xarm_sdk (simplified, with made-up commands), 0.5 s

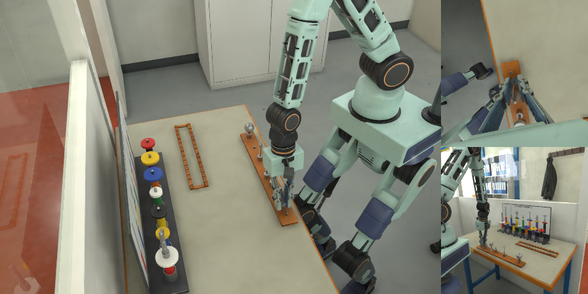R 383 14 49, 4 14 -99, 96 -27 0, 17. Base. Camera 922 559 946, -39 -63 -67, -83 56 -4
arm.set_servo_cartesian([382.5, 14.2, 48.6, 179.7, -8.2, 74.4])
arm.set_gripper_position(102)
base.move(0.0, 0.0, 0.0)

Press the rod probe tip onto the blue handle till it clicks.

arm.set_servo_cartesian([453.0, 1.3, 107.6, 180.1, -7.4, 60.2])
arm.set_gripper_position(0)
base.move(0.1, -0.3, 0.0)
